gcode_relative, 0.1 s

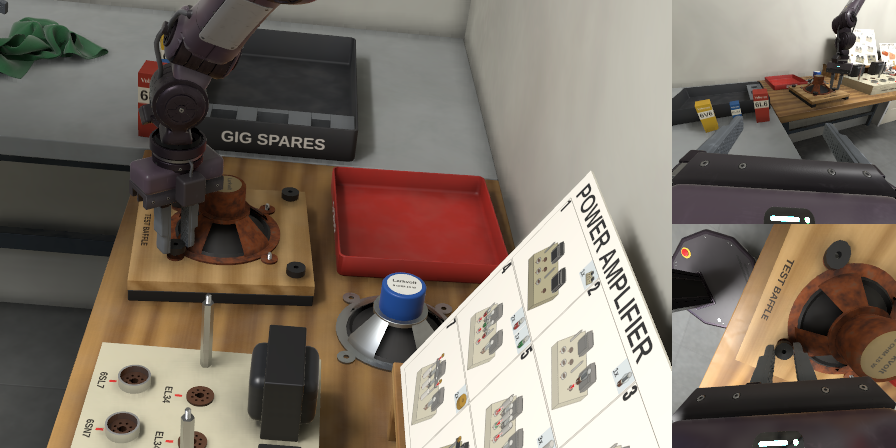R 345 -205 60, 0 0 -100, 98 -19 0, 25. L 407 350 162, 38 -91 -15, -93 -37 -8, 110. Base. Camera -425 -1094 840, 66 53 -53, 67 -73 10

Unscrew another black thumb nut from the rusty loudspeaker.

T1 G91 G1 X-0.2 Y-0.3 Z1.3 A0.0 B0.0 C3.5 S16.1
